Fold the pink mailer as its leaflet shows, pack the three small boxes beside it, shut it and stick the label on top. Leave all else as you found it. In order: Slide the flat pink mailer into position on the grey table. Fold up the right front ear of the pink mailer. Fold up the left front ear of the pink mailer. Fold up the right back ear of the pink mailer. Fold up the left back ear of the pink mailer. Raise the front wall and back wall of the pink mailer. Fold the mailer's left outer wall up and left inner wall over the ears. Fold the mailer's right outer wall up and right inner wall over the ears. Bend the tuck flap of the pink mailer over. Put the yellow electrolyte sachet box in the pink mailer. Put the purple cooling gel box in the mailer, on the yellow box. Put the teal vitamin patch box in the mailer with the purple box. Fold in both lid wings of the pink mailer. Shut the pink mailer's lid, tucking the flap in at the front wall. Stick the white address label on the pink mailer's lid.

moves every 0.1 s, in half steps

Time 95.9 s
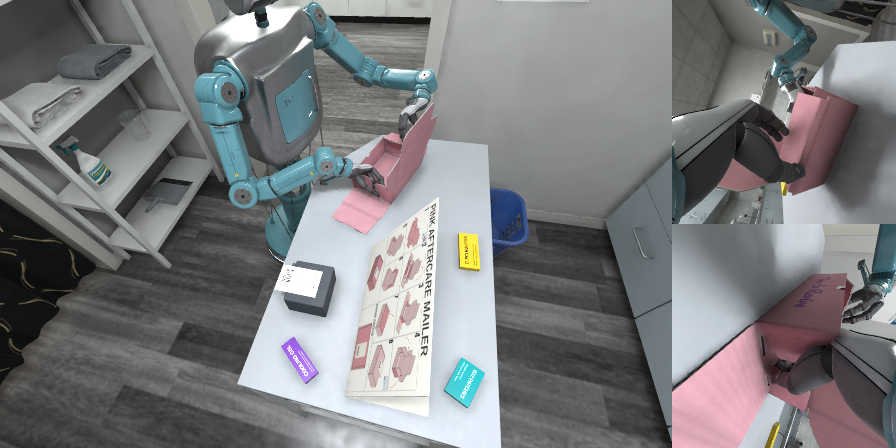C554 R522703430558562446562510578000t514538624i520550625m502548624e413684422 L554686476504573432571545553051t515487624i521420626m504420626e522671567

L470512457497500497500
L472510460500498494500
L481510471510492487500
L489510486519484482500
L493508493522480479500
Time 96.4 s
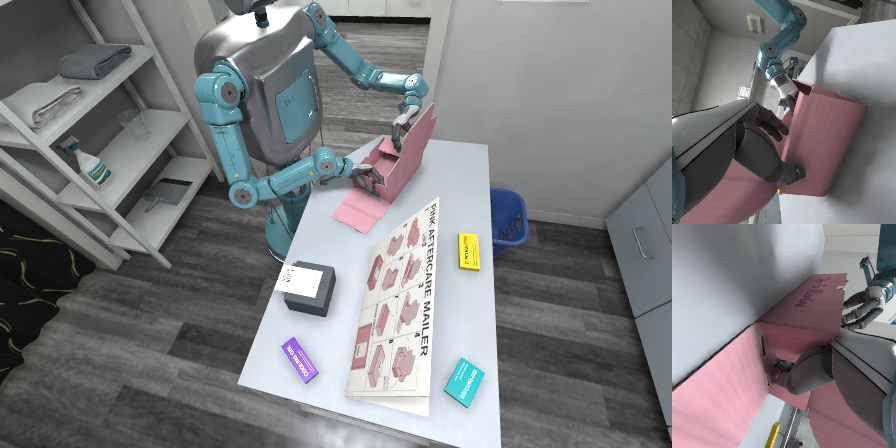C554 R522703430558562446562510578000t514538624i520550625m502548624e413684422 L549689469518577439571533562053t515488624i521419626m504420626e520673566

L492508491522480479500t501498500
L493508493522480479500i500501500
L493508493523480481500
L494508494523480481500
L496508493522482482500
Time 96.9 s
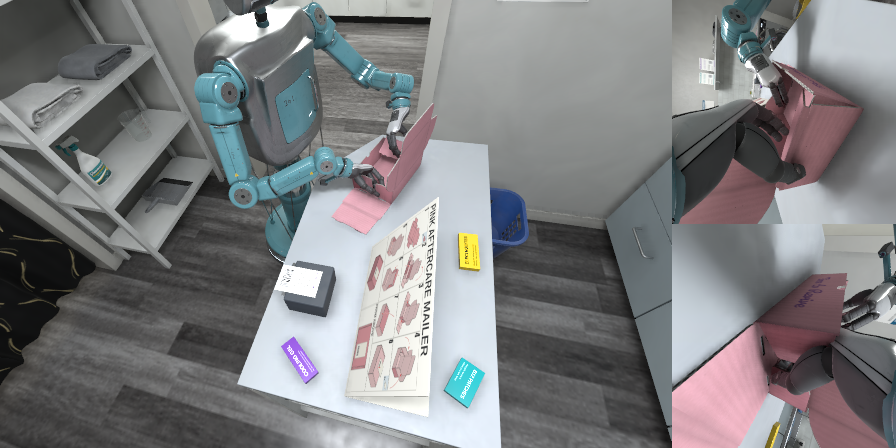C554 R522703430558562446562510578000t514538624i520550625m502548624e413684422 L548691468543582462562505579052t515487624i521420626m504420626e520672567

L499506496513488490500
L500502497
hold
Li501500499
R501502499500500500500 Lt500498499
hold
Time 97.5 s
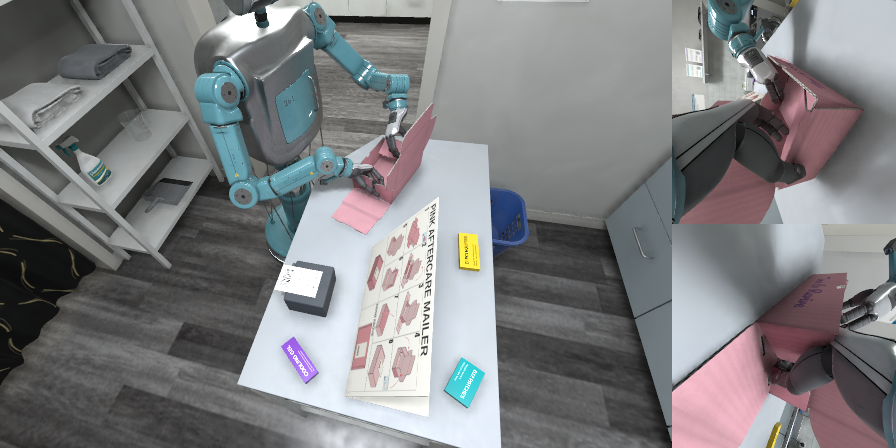C554 R522703429556564447562510578000t514538624i520550625m502548624e414683422 L548691468546582466559501581052t515487624i521420625m504420626e520673566

hold
Lt500498500
R500500500500500500500
Li500501501
hold
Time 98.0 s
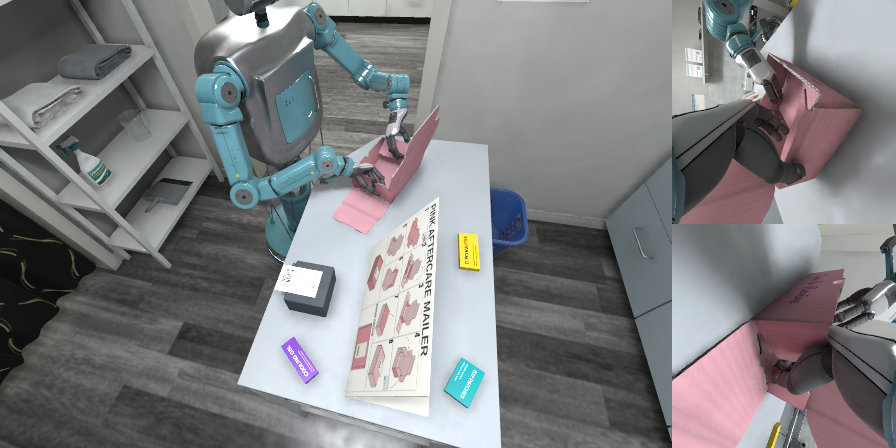C554 R522702429557563447562509578000t514538624i521550625m502548624e414683422 L548691468546582466559501581052t515487624i522420625m504420626e520672566

Li499501501
R500500500500500500500
Lt499498501
hold
hold
Lt499497500
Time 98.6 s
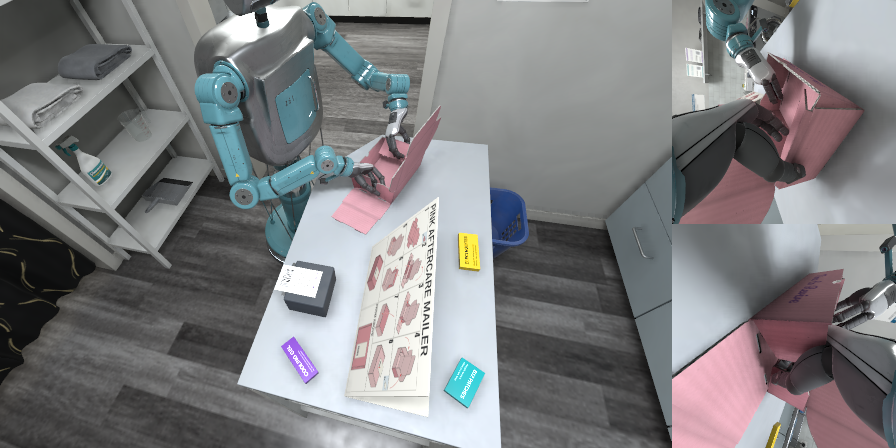C554 R522701429557563447562509578000t514537624i521550625m502548624e414683421 L548691468546582466559501581051t515487625i521420626m504420626e520672566

Rt503520492i499486494m502495497
Rt500502500i500499500m500499500
Rt500499500i500501500m500501500 Li500500499
Rt500498500i500501500m499501500 Lt500498499
Rt500499499i500502499m500502499
Rt501499499i500507501m499503499 Li501500500
Rt501496499i500509499m500510500
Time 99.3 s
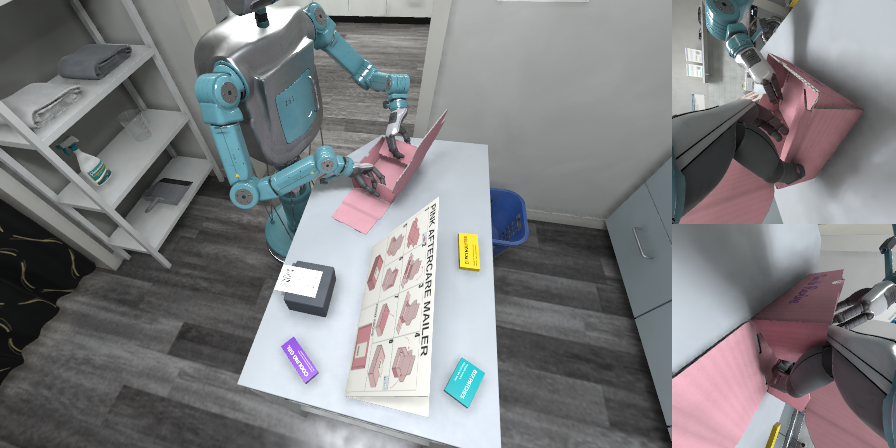C554 R522702429557563447562509578002t513533624i520550625m502551624e414683422 L548691468546582466559501581052t515487624i521420625m504420626e520672566

Rt502496500i500510498m501509501
Ri501512500
Ri501506500m502503501 Li500501500
Rt501499501
Rm501501501 Lt501498500
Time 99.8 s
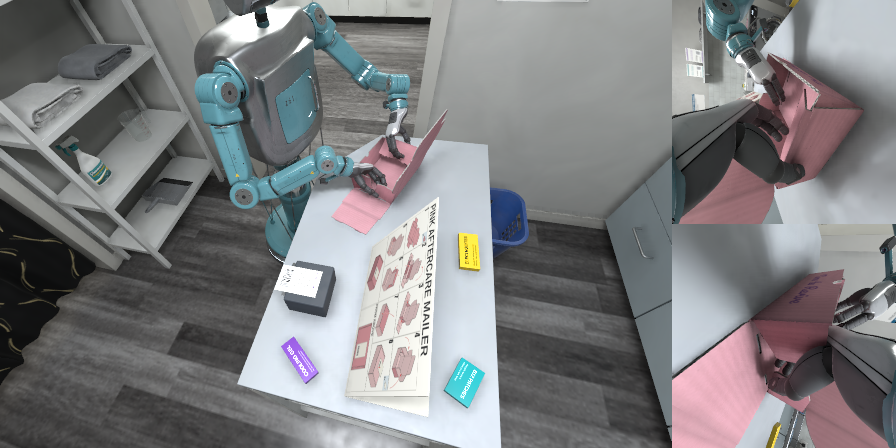C554 R522702430557563447562509578017t515529624i521562625m503560625e414683421 L548691468546582466559501581052t515487624i521419625m504420626e520672566

Ri500499500
Rt500501500
hold
R497504500497500497500t500502500 Li500501501
R492512500495500491500
R490516501490500487500
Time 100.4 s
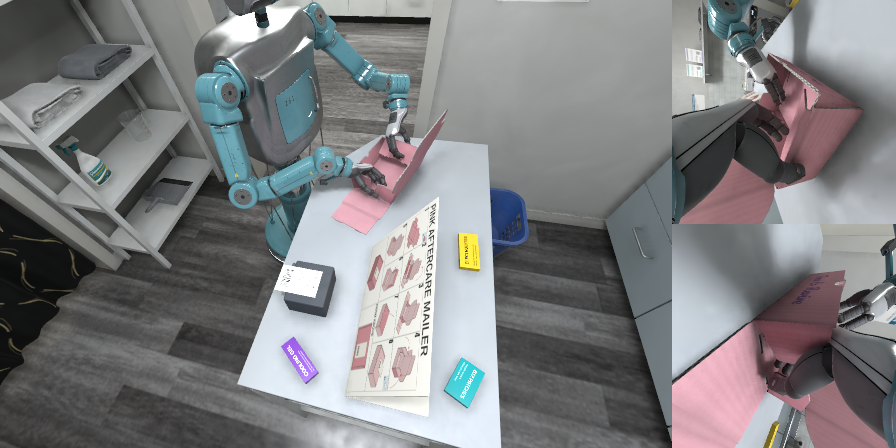C554 R522702429559561446562509578016t516529625i521561625m504561625e412684422 L548691468546582466559501581052t515487624i521420626m504420626e520672566

R493514501488500484500t500502499
R496516499489500486500 L501502499501500499500i500501500
R497522497490500490500 Lt500498501
R499526496
R502530493t499501500 Li500501499
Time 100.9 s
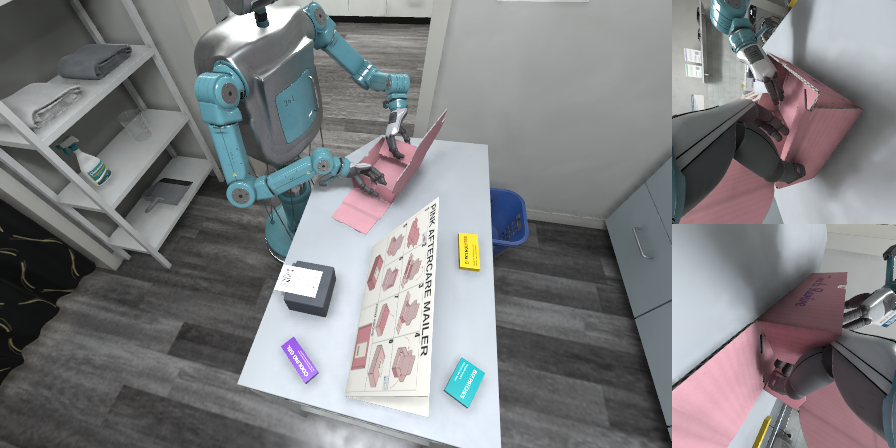C554 R522701430562555443563509577015t516531624i521561625m504561625e411684424 L548691468546582466559500581051t515486625i521420626m504420626e520672565

R506532489
R509532486
R507532487
Lt500499499
R499530493
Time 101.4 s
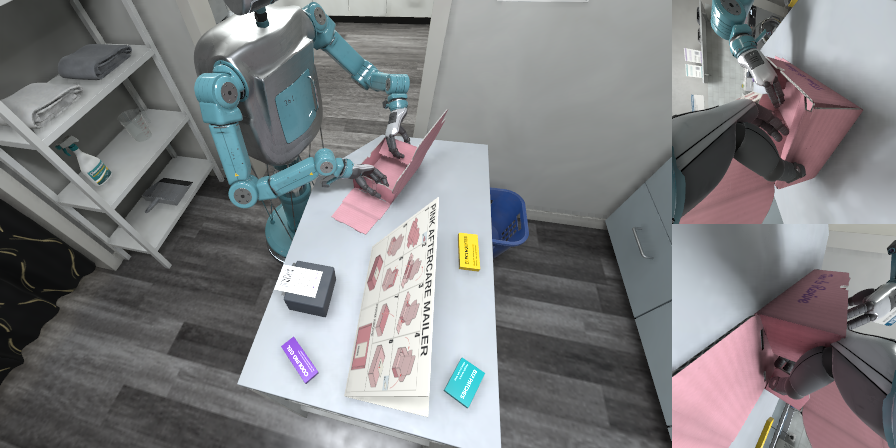C554 R524702429561556444563509577015t515531624i521561625m504561625e413684423 L548691468546582466559500581051t515486625i521420625m504420626e520672565

hold
hold
hold
R497524491t501500500i500496500m500495500
R499522493
R500520492i500496500m500495500 Li500500501
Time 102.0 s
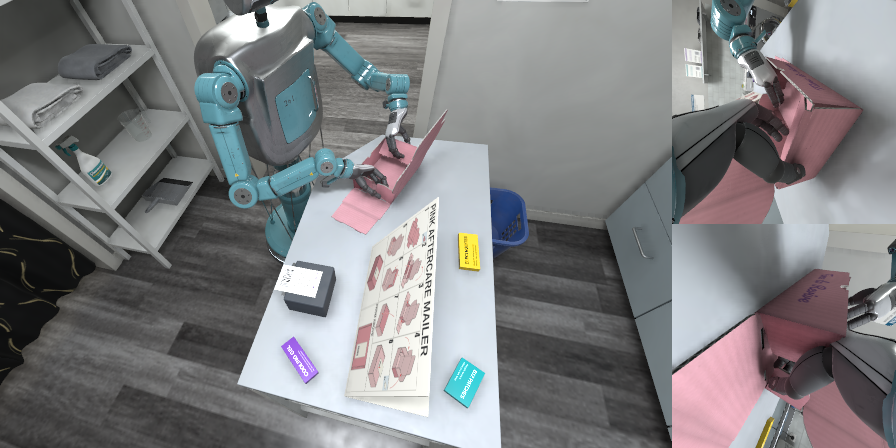C554 R524702428561556444563509577012t515530624i521558625m504557626e413684422 L548691468546582466559500581051t515487624i521420625m504420626e520672565

R499520493i500495500m500494500
R499520493m500495500
Ri500495500m500495500
R499520496t500504499i500498499m500499499
Rt501515496i499492496m501496497
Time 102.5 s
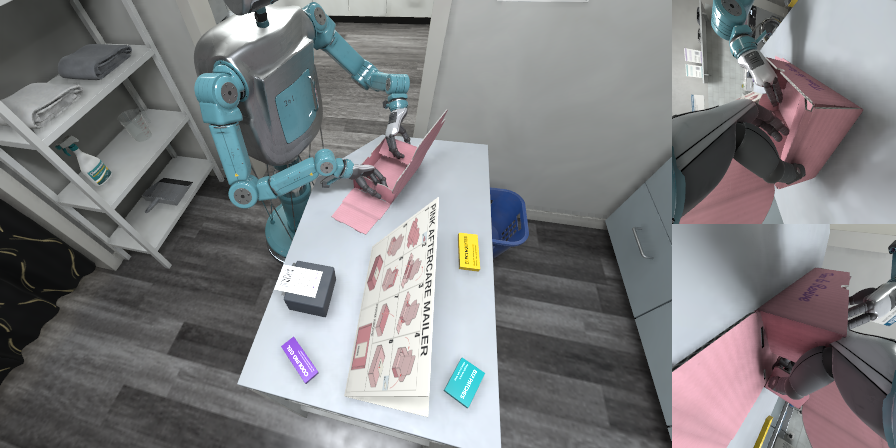C554 R524701428561555443563509577005t516531624i521552625m504551625e413684423 L548691468546582466559500581052t515487624i521420626m504420626e520672565

R496522496496498493500t502527490i498485492m501493495
R494526497499498496500t504533484i498481489m501490494 Li500500499
R496528499499498499500t504530485
R494528500500500500500t505530485i501481490m500491495
R493530498501500501500
